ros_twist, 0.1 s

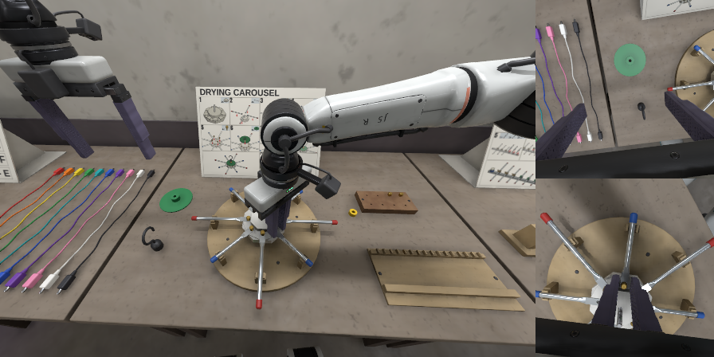R 380 -45 849, 0 0 -100, -62 79 0, 18. L 492 289 1008, 0 0 -100, -11 -99 0, 128. Base. Camera 153 -6 1225, 73 -6 -68, -8 -100 0

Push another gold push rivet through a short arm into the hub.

right_twist: {linear: {x: -0.008, y: -0.010, z: 0.066}, angular: {x: 0.00, y: 0.00, z: 0.00}}
right_gripper: {position: 0.018}
left_twist: {linear: {x: 0.000, y: 0.000, z: 0.000}, angular: {x: 0.00, y: 0.00, z: 0.00}}
left_gripper: {position: 0.128}
cmd_vel: {linear: {x: 0.000, y: 0.000}, angular: {z: 0.00}}
